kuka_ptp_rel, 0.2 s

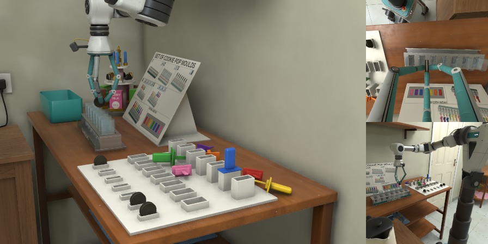R joints 55 57 -60 93 -108 91 -148, 506 -305 147, -1 1 -100, 100 -2 -1, 9, tips 0 -11 199, 9 5 199, -10 6 199. Torso joints 525. Base. Camera -843 -681 419, 97 8 -25, 8 -100 0

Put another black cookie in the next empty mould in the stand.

PTP_REL {A1 2.15, A2 -5.12, A3 -0.63, A4 -7.02, A5 -1.94, A6 0.14, A7 -1.41}
GRIP(0.0)
